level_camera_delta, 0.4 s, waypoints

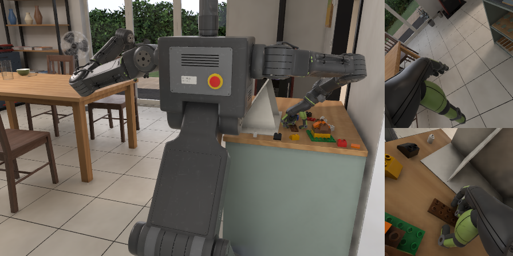R 469 459 1380, 0 100 0, -98 0 18, 27, tips 16 18 106, 16 76 107, 6 44 74, -10 40 66, -21 39 60. L -252 238 1532, 0 100 0, -32 0 -95, 96, tips 15 12 123, 21 -106 124, 4 -106 125, -13 -107 122, -28 -104 102. Base. Camera 1265, 0 31 95, 100 0 0

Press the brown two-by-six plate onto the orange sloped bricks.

R500502500500500500494t500505500i500496501m500500500r500500500l500500500 L501500500 B499499500
